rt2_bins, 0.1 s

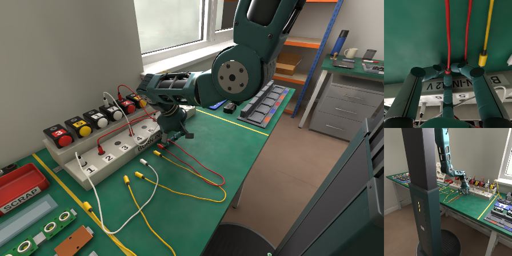R 408 -63 18, 28 -6 -96, 63 76 14, 15, tips 0 -14 153, 13 8 153, -16 9 153. Base. Camera 32 304 442, 48 -66 -58, -80 -60 2

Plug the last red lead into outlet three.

0 128 128 128 127 125 128 255 128 129 127 127 127 127 130 127 127 128 128 128
